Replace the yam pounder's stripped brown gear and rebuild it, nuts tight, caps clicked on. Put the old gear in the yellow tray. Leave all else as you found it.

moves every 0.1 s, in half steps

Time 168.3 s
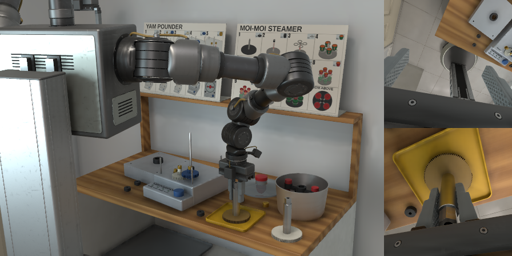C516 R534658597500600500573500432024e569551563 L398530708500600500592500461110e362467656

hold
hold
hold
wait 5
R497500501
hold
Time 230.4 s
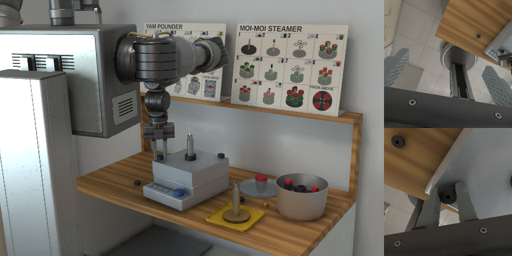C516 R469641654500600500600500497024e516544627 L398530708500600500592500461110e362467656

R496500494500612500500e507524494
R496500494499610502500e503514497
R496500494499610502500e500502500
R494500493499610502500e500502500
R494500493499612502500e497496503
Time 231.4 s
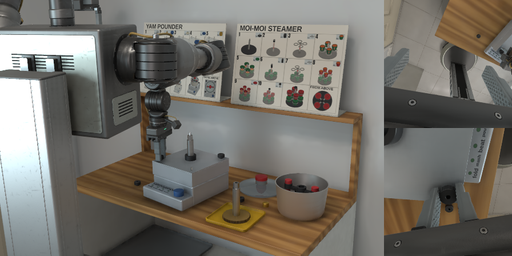C516 R469641653501600500448500414024e517547627 L398530708500600500592500461110e362467656

R494500498500610500500e501508498
R494500500500610500500e501504498
R494500500502612501500e497504501
R494500500502604501511
R496500500500564500500
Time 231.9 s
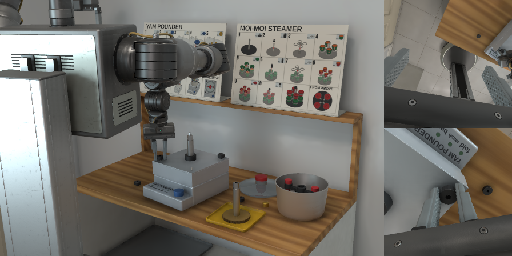C516 R469641653500600500401500489024e517549626 L398530708500600500592500461110e362467656

R496500500499522502500
hold
hold
hold
hold
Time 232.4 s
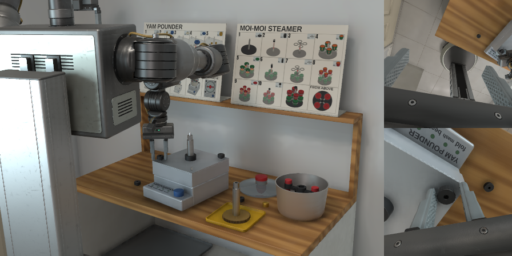C516 R468641653500600500400500498035e517550626 L398530708500600500592500461110e362467656

hold
hold
R500500500501454498500
R500500500500408500500e493478506
R500500500500392500500
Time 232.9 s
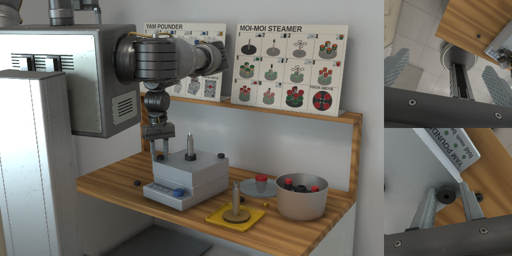C516 R469642653500600500410500456035e516547627 L398530708500600500592500461110e362467656

R500498500500392500500
R499500497500392500500e491472507
R500500500500392500500
R500498500500392500500
R500498500500390500500
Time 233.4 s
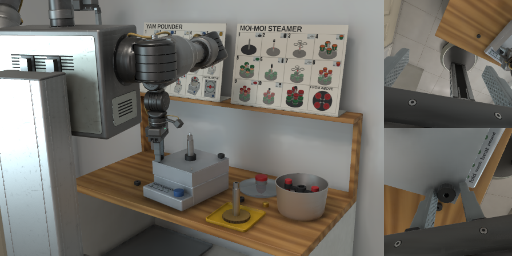C516 R468641653500600500491500400035e514541628 L398530708500600500592500461110e362467656

R500500500500390500500e485472505
R500500500500392500500
R500498500500390500500
R499500497499390502500e485472505
R500500500500392500500
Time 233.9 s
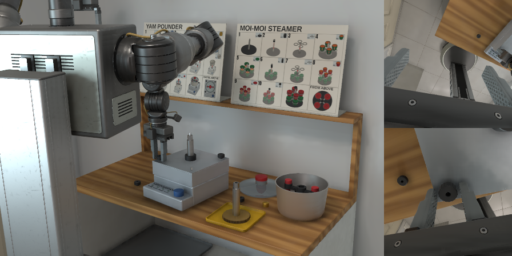C516 R468642653500600500581500442035e510533630 L398530708500600500592500461110e362467656

R502498501500392500500e490486503
R500498500500392500500
R503500499500390500500e507502499
R500500500500392500500
R500500500500390500500e500504500
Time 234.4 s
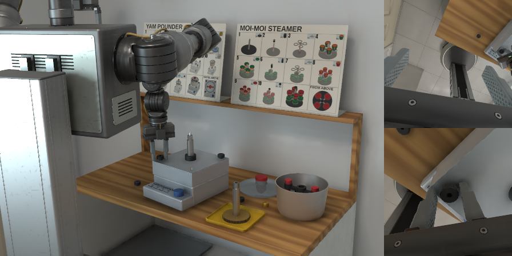C516 R468642653500600500596500529035e509531630 L398530708500600500592500461110e362467656

R500500500500390500500
R501500498500390500500e503504499
R500500500500392500500
R500500500499392502500e503506499
R500498500500392500500
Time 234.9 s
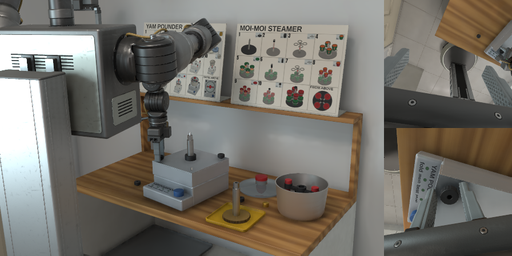C516 R468642653500600500514500599035e509531630 L398530708500600500592500461110e362467656

R501500498500398500466e500504500
R500500500500436500500
hold
hold
R501500498500500500500
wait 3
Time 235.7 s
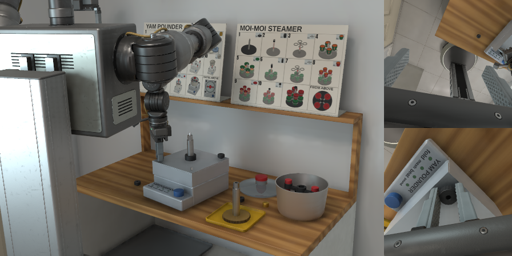C516 R468641653500600500475500597024e509531630 L398530708500600500592500461110e362467657

R501500498500546500500
R501500498500592500500
R501500498500610500500
R501500496500610500500
R500500496500610500500
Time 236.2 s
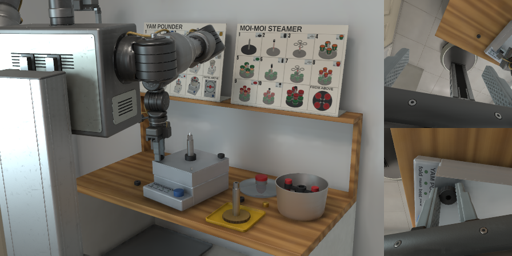C516 R468642653500600500538500592024e512537629 L398530708500600500592500461110e362466657

R500500496500610500500
R500500494500608500500
R499500493500610500500
R499500493500610500500
R497500492500610500500e506522496
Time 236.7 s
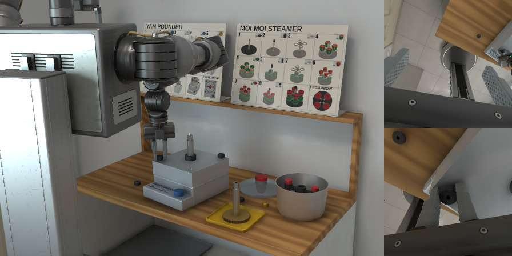C516 R469642654500600500600500505024e516544627 L398530709500600500592500461110e362466657

R497500492499610502500
R497500492499610502500e503520497
R494500493499612502500e497506501
R494500493499612502500e497506501
R494500493499610502500e500500500
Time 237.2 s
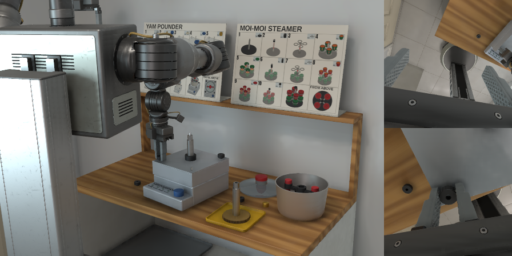C516 R469642654500600500555500416024e517547626 L398530708500600500592500461110e362467656

R493500495499608502500e497504501
R493500495500608500500e497498501
R493500497500612500500e495502502
R493500497499610502500e500500500
R493500497501610503500e503500499
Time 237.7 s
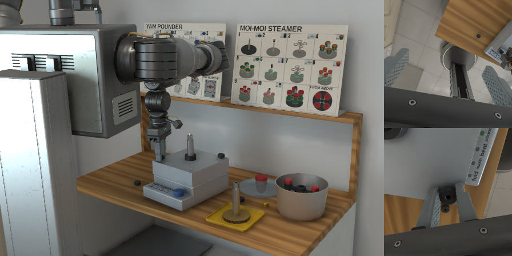C516 R469642653501600500457500410024e517547627 L398530708500600500592500461110e362467657

R492500499502610501500e497504501
R494500500502610501500e497502501
R494500500502610501500
R494500500502604501511e501514498
R496500500502564501500
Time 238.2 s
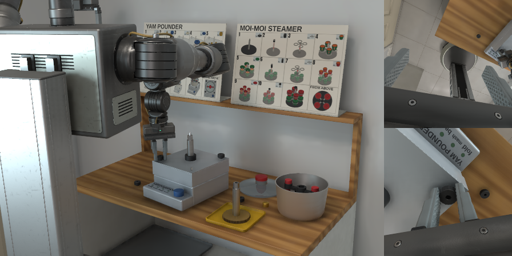C516 R469642653501600500402500480024e517549626 L398530708500600500592500461110e362467656

R497500501502522501500
hold
R500500500500500500500
hold
hold
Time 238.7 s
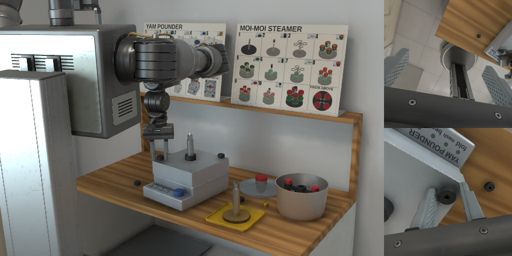C516 R468642653500600500400500499035e517549626 L398530708500600500592500461110e362467656

hold
R500498500500454500500
R500498500500408500500
R498500499500392500500
R500500500500390500500e491472507
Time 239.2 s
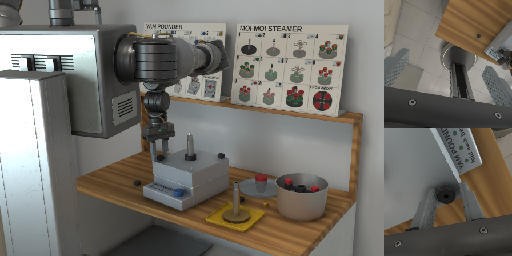C516 R468642653500600500421500439035e516547627 L398530708500600500592500461110e362467656

R500500500500392500500
R500498500500390500500
R501500498500390500500e488476508
R500500500500392500500
R500500500500392500500
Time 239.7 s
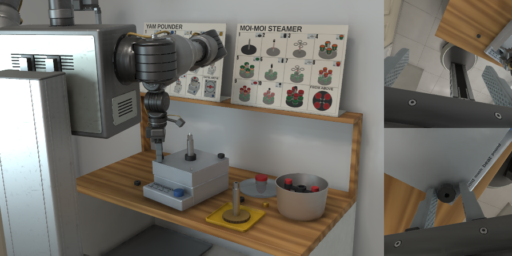C516 R468642653500600500512500401035e514539629 L398530708500600500592500461110e362467656

R500498500500390500500e486470507
R500498500500392500500
R500500500500392500500
R500500500500390500500
R501500498500390500500e490488503
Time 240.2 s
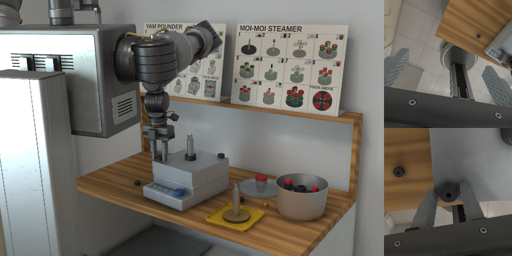C516 R468642653500600500591500459035e510533630 L398530708500600500592500461110e362467657

R501498498500390500500
R500498500500392500500e500498500
R500500500500390500500
R500502500500392500500e500504500
R500500500500392500500e500502500
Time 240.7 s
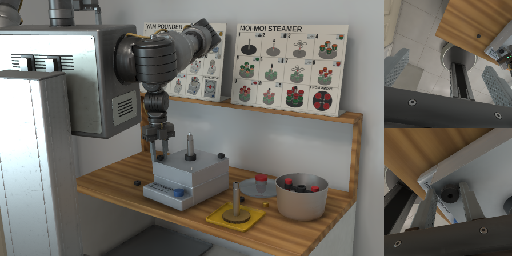C516 R468642653500600500582500557035e508531630 L398530708500600500592500461110e362467656

R502500501500390500500e507502499
R501498498500392500500
R501500498500392500500e500500500
R500500500500390500500e500498500
R500500500500398500466e503506499
